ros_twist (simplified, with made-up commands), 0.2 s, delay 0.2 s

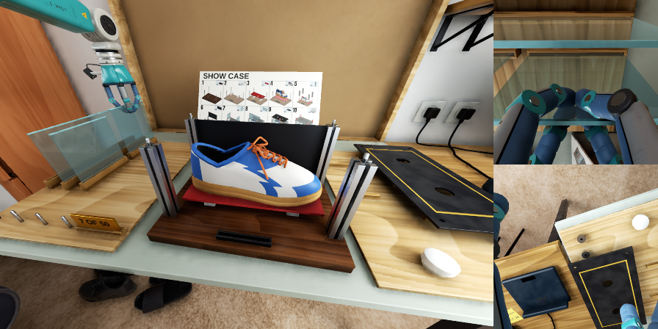R 362 -333 312, 1 0 -100, 69 73 1, 126, tips 0 -71 123, 96 0 108, 0 71 123, -96 0 109. L 477 649 160, 1 -3 -100, 42 91 -2, 3, tips 0 8 122, 8 0 122, 0 -8 122, -8 0 122. Base. Head 28 32. Camera 157 42 292, 76 39 -52, 46 -89 0

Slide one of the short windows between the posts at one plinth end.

right_twist: {linear: {x: 0.000, y: 0.000, z: 0.000}, angular: {x: 0.00, y: 0.00, z: 0.00}}
right_gripper: {position: 0.126}
right_thumb: {thumb_x: 0.000, thumb_y: 0.000, thumb_z: 0.000}
right_index: {index_x: 0.000, index_y: 0.000, index_z: 0.000}
right_middle: {middle_x: 0.000, middle_y: 0.000, middle_z: 0.000}
right_ring: {ring_x: 0.000, ring_y: 0.000, ring_z: 0.000}
left_twist: {linear: {x: -0.003, y: 0.001, z: 0.199}, angular: {x: 0.00, y: 0.00, z: 0.00}}
left_gripper: {position: 0.000}
left_thumb: {thumb_x: 0.000, thumb_y: 0.000, thumb_z: 0.000}
left_index: {index_x: 0.000, index_y: 0.000, index_z: 0.000}
left_middle: {middle_x: 0.000, middle_y: 0.000, middle_z: 0.000}
left_ring: {ring_x: 0.000, ring_y: 0.000, ring_z: 0.000}
cmd_vel: {linear: {x: 0.000, y: 0.000}, angular: {z: 0.00}}
head: {pan: 0.00, tilt: 0.00}
